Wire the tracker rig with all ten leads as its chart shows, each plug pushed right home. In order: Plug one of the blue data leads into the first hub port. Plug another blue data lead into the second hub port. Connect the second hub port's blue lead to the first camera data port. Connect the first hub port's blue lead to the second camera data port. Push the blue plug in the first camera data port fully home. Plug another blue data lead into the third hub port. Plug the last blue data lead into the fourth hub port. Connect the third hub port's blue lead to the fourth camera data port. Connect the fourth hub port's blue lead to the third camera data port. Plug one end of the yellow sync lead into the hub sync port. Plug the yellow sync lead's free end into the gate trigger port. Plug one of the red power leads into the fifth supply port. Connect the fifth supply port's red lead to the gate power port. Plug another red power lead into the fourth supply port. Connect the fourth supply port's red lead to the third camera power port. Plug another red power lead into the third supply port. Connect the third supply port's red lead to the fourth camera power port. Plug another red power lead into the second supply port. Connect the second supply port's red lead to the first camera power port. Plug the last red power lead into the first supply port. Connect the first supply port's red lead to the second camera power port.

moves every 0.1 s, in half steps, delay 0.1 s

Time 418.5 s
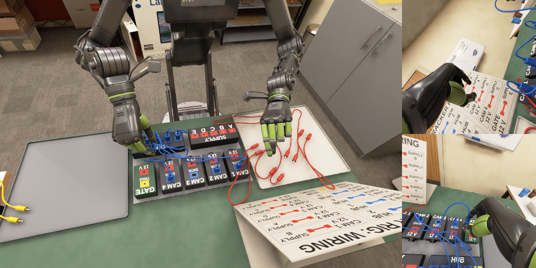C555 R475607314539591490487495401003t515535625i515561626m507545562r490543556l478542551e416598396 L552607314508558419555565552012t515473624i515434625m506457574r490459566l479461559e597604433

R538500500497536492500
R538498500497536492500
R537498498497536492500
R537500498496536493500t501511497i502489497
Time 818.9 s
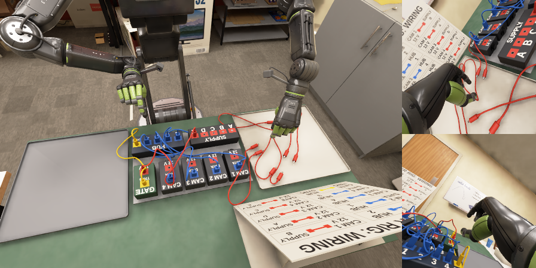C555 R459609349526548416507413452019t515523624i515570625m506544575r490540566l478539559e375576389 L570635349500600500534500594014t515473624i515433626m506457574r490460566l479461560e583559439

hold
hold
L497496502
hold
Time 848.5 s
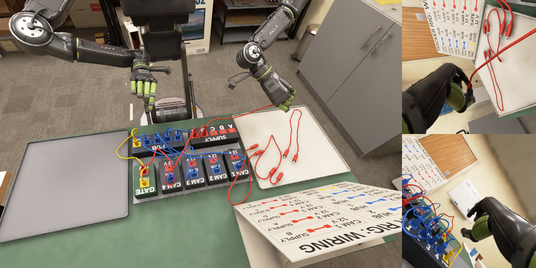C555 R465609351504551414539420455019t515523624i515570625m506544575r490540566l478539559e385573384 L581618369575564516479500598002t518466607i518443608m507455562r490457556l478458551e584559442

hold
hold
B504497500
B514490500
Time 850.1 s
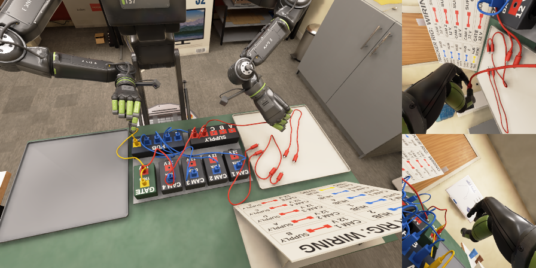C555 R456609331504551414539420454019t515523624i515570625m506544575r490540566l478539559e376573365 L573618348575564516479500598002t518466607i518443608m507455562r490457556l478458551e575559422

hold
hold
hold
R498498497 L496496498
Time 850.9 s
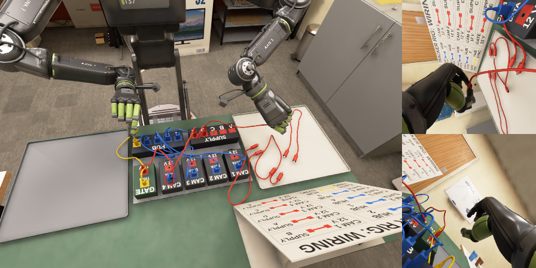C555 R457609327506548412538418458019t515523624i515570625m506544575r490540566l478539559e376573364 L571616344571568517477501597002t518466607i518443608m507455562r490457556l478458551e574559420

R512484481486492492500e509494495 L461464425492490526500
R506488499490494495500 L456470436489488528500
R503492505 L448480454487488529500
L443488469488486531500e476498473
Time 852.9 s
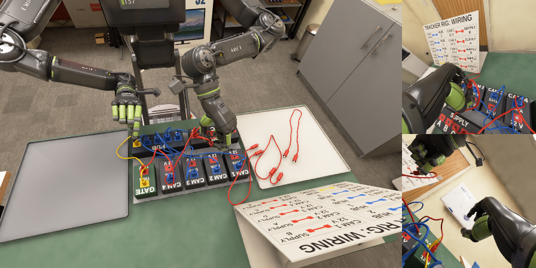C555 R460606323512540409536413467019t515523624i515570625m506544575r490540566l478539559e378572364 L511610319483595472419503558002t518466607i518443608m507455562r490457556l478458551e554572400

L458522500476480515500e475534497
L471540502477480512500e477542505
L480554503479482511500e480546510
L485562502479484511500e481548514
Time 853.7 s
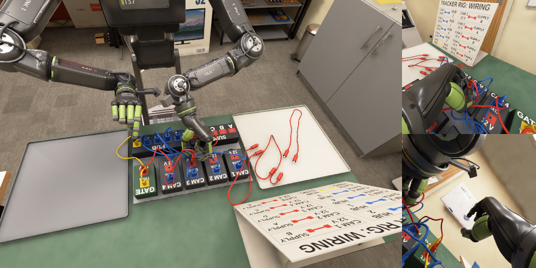C555 R460606323512540409536413467019t515523624i515570625m506544575r490540566l478539559e378572364 L500631317481576438406503533002t518466607i518443608m507455562r490457556l478458551e543591404

L497512502e490510504
Le497504499
hold
hold
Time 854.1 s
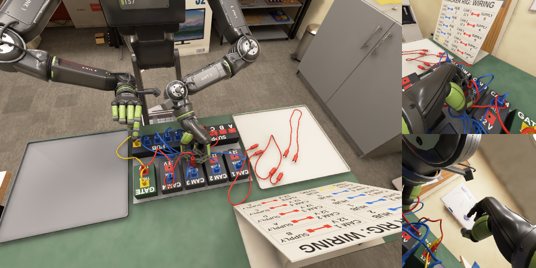C555 R460606324512540409536413467019t515523624i515570625m506544575r490540566l478539559e378572364 L499633317481575436405503531002t518466607i518443608m507455562r490457556l478458551e542592404

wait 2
R498498501 L501498502
L503498501
R498496501
L501498502497500499500
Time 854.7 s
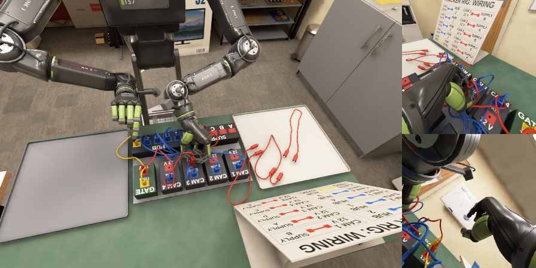C555 R460606323512540409536413467019t515523624i515570625m506544575r490540566l478539559e378572364 L499633317481575436405503531002t518466607i518443608m507455562r490457556l478458551e543592404

hold
L499498503500500500500
hold
L499498503
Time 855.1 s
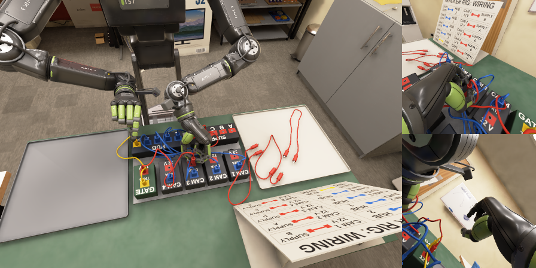C555 R460605323512540409536413467019t515523624i515570625m506544575r490540566l478539559e377572364 L500633317481574436405503531002t518466607i518443608m507455562r490457556l478458551e543592404

L499500503502500499500
L499502503504500500500
L498504504506500499500
L496504505508500497500
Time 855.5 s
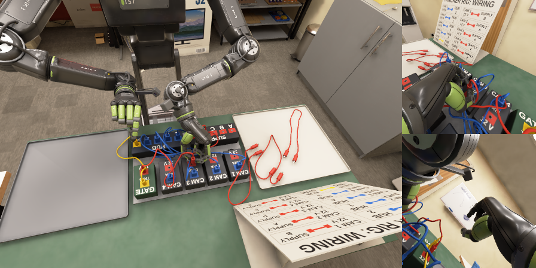C555 R460605323512540409536413467019t515523624i515570625m506544575r490540566l478539559e377572364 L499633317481576437405503531002t518466607i518443608m507455562r490457556l478458551e542592404

L496504505508500497500
L496504505506500499500
hold
L498500504
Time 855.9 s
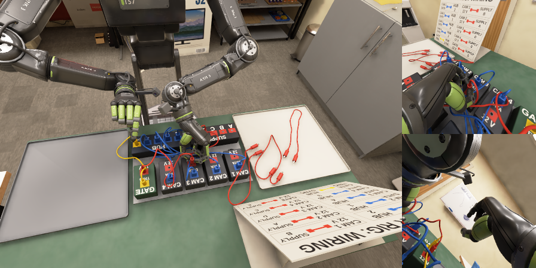C555 R460605323512540409536413467019t515523624i515570625m506544575r490540566l478539559e377572364 L498635318483579442405503532002t518466607i518443608m507455562r490457556l478458551e541592403

hold
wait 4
L499500503
L499502503
L498504501501500497500
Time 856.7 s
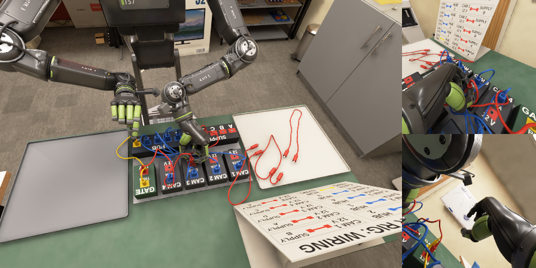C555 R460605323512540409536413467019t515523624i515570625m506544575r490540566l478539559e377572364 L498636318483579442405503532002t518466607i518443608m507455562r490457556l478458551e541592403

L498504501
L499504503
hold
hold
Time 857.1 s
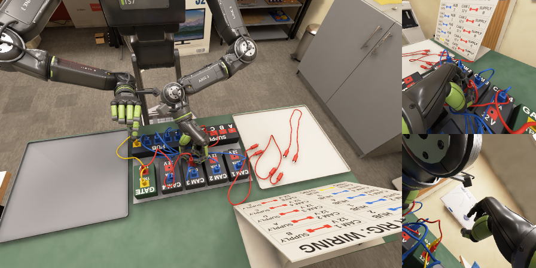C555 R460605323512540409536413467019t515523624i515570625m506544575r490540566l478539559e377572364 L498636318484580442405504532002t518466606i519443608m507455562r490457556l478458551e540592403

L501498502
L501494502
hold
L501494502
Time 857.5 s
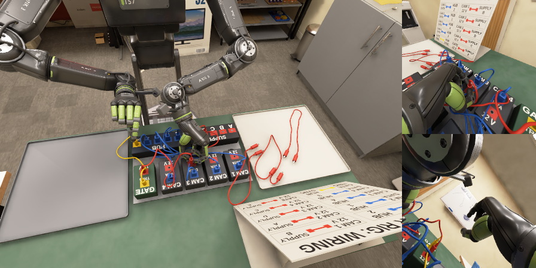C555 R460606323512540409536413467019t515523624i515570625m506544575r490540566l478539559e377572364 L498636318484580442405503532002t518466606i518443608m507455562r490457556l478458551e540592403

hold
L499496503
L502496503
L511492507503504498500
L523484511510510496500e531478504
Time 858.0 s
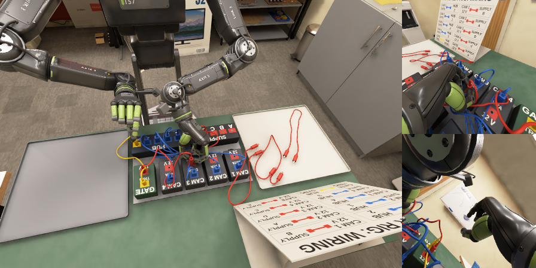C555 R460605323512540409536413467019t515523624i515570625m506544575r490540566l478539559e377572364 L498635318484580442405504532002t518466606i518443608m507455562r490457556l478458551e540592403

R501498502 L542472519516516495500e551466511
L558466525521522492500e564458517
L565470528524524490500
L565474528525524487500
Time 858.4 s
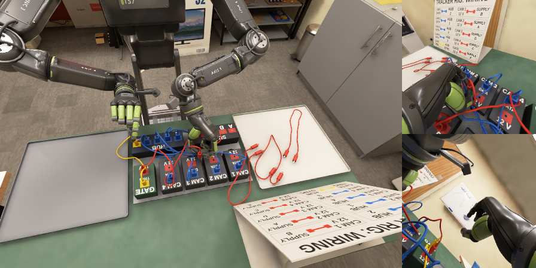C555 R460606323512540409536413467019t515523624i515570625m506544575r490540566l478539559e378572364 L507631322481587453410504543002t518466606i518443608m507455562r490457556l478458551e551586406

L565482528524524485500
L565490528524526485500
L565494528523526484500e543462528
L563496529522524482500e539460525
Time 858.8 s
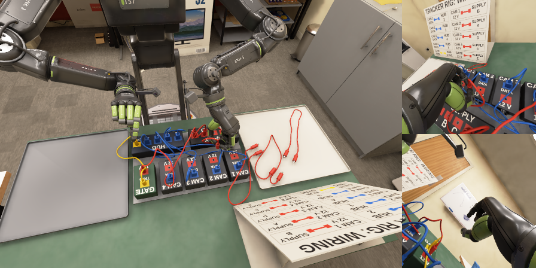C555 R460605323512540409536413467019t515523624i515570625m506544575r490540566l478539559e378572364 L523627330485596476421503562002t518466606i519444608m507455562r490457556l478458551e565575413

L563498529522524482500t502487493i503513492
L563498529521524480500t501490495i502508496
L563496529518524480500t499500503i499499503m499502512r500503510l501503509
L561496530518526480500t500498503
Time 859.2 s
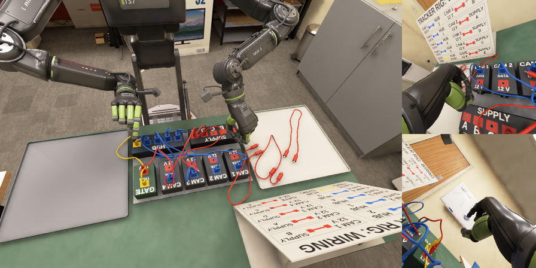C555 R460606323512540409536413467019t515523624i515570625m506544575r490540566l478539559e378572364 L536628336495599491433503574000t518461604i520450605m507455562r490457556l478458551e570570418

L559498531518526480500t500497502
L551498525514520482500t500498499i500502499m500499503
L525496513507510489500t501493495i502508495m500499499r500500499l500499499
Lt501498498i501504498m500500497r500500497l501500497
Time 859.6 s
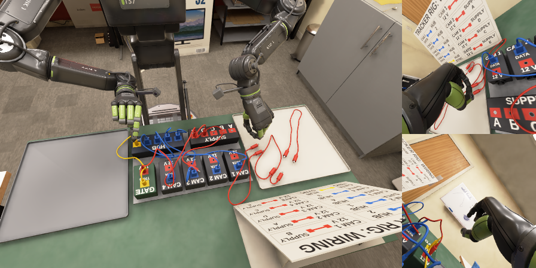C555 R460605323512540409536413467019t515523624i515570625m506544575r490540566l478539559e378572364 L549628342509600504448502585000t517459607i519447608m506457573r490460566l479461559e575566425

L497498502t500499499m500500497l501500497
Lm500500497r500500497l500500498
L496494500t500499499i500502499m500500498l500500498
L491480496500506500500t500502500i499497500m501500500r500500499l500499500
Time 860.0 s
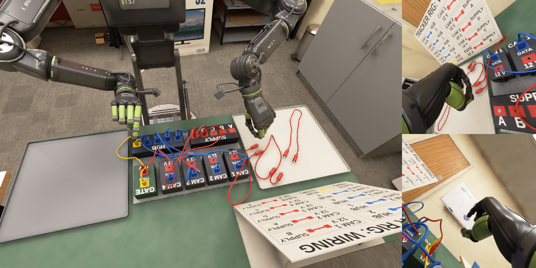C555 R460606323512540409536413467019t515523624i515570625m506544575r490540566l478539559e378572364 L550627343511599504449502586000t517460606i520449608m506457570r490460562l479461556e576566425

L480462491501512497500t500507501i499491500m500500502r500500502l500500502
L468442482502518496500t500510501i498487500l500501503
L454432475502524496500m500500502
L447446472501528494500t500504499m500500502r500500502l500500502
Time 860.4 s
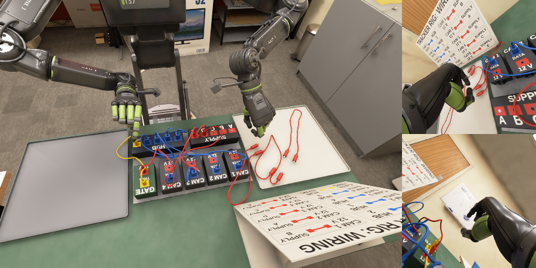C555 R460605323512540409536413467019t515523624i515570625m506544575r490540566l478539559e378572364 L546620341513599504456502590002t517466607i519441607m506457571r490460563l479461558e575563423

L441468469503532493500t500501499m500500502r500500502
L438486468503536493500m500500502r500500502e475494459
L437494466501536494500e473496460
L437498466501536494500e470498460
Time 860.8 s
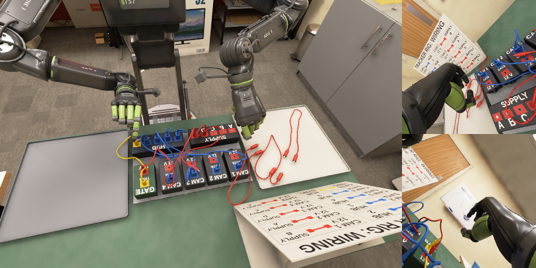C555 R460605323512540409536413467019t515523624i515570625m506544575r490540566l478539559e378572364 L534612333518598502479501598009t517470606i518435608m506457573r490460565l478461559e571561415

L437498466500536493500e469500461
L438498468500536493500e467500462
L438498468500536493500e469496465
L437500466499536494500
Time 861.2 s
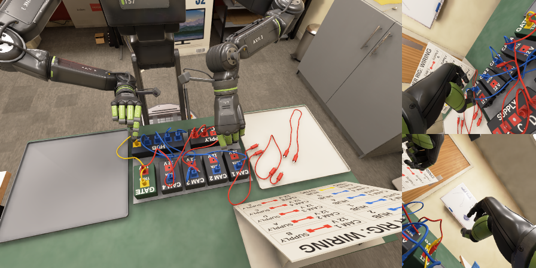C555 R460605323512540409536413467019t515523624i515570625m506544575r490540566l478539559e378572364 L521613325523597498507500600009t517470606i518435608m506457574r490460566l478461560e565560406

L438508468499536494500
L441526469499534494500
L444540471497532495500
L459540479497524495500
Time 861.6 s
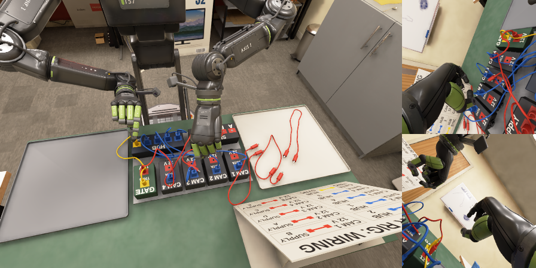C555 R460605323512540409536413467019t515523624i515570625m506544575r490540566l478539559e378572364 L507615317527596491533500594009t517470606i518435608m506457574r490460566l478461560e557561399

L474530488498516497500
L489516497
L498504501498502501500
hold
